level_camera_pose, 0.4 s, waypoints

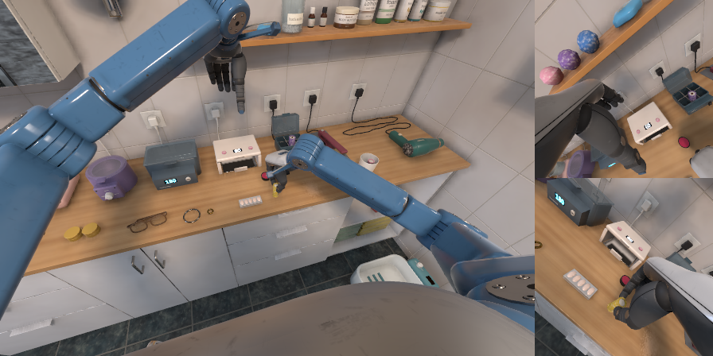R 35 628 575, 0 100 0, -45 0 90, 8, tips 22 45 176, 23 85 177, 9 62 94, -14 58 83, -30 58 75. L -103 318 687, 0 100 0, 28 0 -96, 136, tips 22 15 175, 30 -149 177, 6 -149 178, -18 -150 173, -40 -147 146. Camera 692, 0 72 70, 100 0 0
R509657394500600500455500590008t500500500i500500500m500500500r500500500l500500500 L474580422500600500528500404136t500500500i500500500m500500500r500500500l500500500

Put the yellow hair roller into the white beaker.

R510642394500600500455500590000t501511497i501490497m500501496r499502497l500501498
